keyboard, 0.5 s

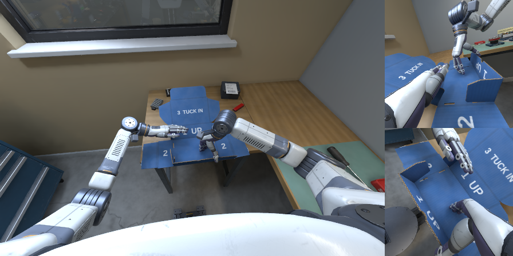R 78 598 305, 12 88 -47, -51 46 73, 96, tips 14 -10 122, 21 106 124, 5 105 125, -12 106 122, -28 104 102. L -104 607 371, 48 84 -26, -84 34 -44, 30, tips 56 -104 74, 27 -144 96, 5 -154 102, -18 -145 97, -40 -123 85. Base. Head -7 52. Camera 1502, 0 79 62, 100 0 0

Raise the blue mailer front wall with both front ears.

R> middle -1 2 -1 L> a1 f21 s29 i12 e7 l2 x1 little 0 0 1
